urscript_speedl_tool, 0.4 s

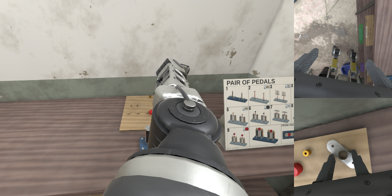R 206 424 718, -2 98 22, 100 0 8, 38. L -426 100 -84, 0 100 0, 27 0 96, 110. Base. Head -74 32. Camera 457, 0 52 85, 100 0 0

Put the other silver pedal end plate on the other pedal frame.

speedl(in_tool([-0.004, -0.001, 0.013, 0.00, 0.00, 0.00]), a=5) # right
rq_move(166) # right
speedl(in_tool([0.000, 0.000, 0.000, 0.00, 0.00, 0.00]), a=5) # left
rq_move(0) # left
set_base([0.000, 0.000, 0.000])
set_head([0.00, 0.00])
